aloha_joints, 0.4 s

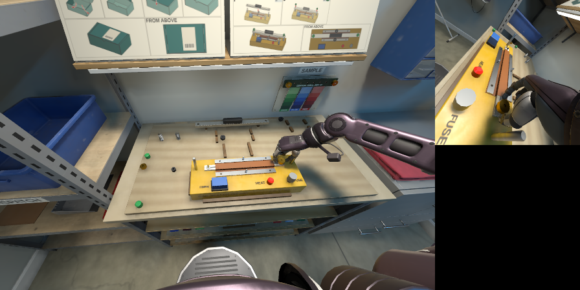R joints 102 77 -114 107 119 -52 -55, 422 -264 106, 0 0 -100, 33 94 0, 16, tips 7 19 104, 20 58 105, 6 38 58, -9 35 52, -18 34 47. Torso joints 684. Base. Camera 129 -9 542, 66 -4 -75, -7 -100 0
[1.773, 1.344, -1.985, 1.864, 2.076, -0.905, -0.952, 0.20, 0.007, 0.019, 0.104, 0.020, 0.058, 0.105, 0.006, 0.038, 0.058, -0.009, 0.035, 0.052, -0.018, 0.034, 0.047, 0.684, 0.000, 0.000, 0.000]

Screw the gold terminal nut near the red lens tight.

[1.773, 1.344, -1.985, 1.863, 2.076, -0.905, -0.953, 0.00, 0.007, 0.036, 0.103, 0.021, 0.042, 0.103, 0.006, 0.038, 0.057, -0.009, 0.035, 0.052, -0.017, 0.034, 0.048, 0.684, 0.000, 0.000, 0.000]
